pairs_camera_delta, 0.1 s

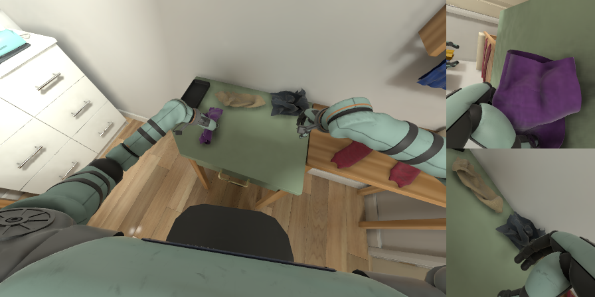R 270 -67 517, 2 47 88, 13 -88 46, 40, tips 13 13 105, 18 66 105, 3 66 106. L -41 -96 676, 21 -3 98, -93 -30 19, 2, tips 12 -22 104, 17 -37 104, 4 -36 104. Base. Camera 1333, -2 -47 -88

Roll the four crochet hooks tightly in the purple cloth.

R: position x=+0 y=+0 z=+0 grip=+1 thumb thumb_x=+0 thumb_y=+0 thumb_z=+0 index index_x=+0 index_y=+0 index_z=+0 middle middle_x=+0 middle_y=+0 middle_z=+0 | L: position x=+5 y=+5 z=+2 rotation rx=-1.0 ry=-0.4 rz=+0.3 grip=-2 thumb thumb_x=+1 thumb_y=-1 thumb_z=+0 index index_x=+1 index_y=+1 index_z=-1 middle middle_x=+0 middle_y=-1 middle_z=+0
